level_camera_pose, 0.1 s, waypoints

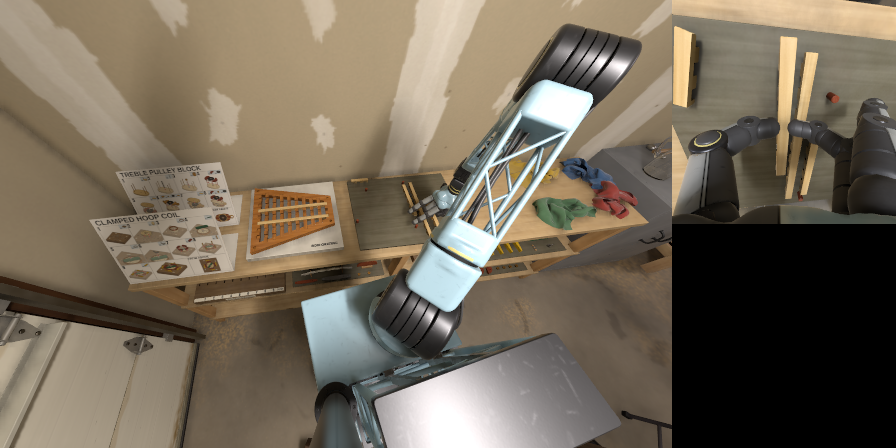R 460 870 604, -12 99 -2, -98 -12 -14, 9, tips 0 -17 158, 30 108 170, 0 15 160, -30 108 170. Base. Head -16 57. Camera 930, 0 84 54, 100 0 0
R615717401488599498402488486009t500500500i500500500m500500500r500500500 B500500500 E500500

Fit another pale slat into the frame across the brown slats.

R613712401489599498402489486000t500502498i500506495m500496498r500499501 E502500
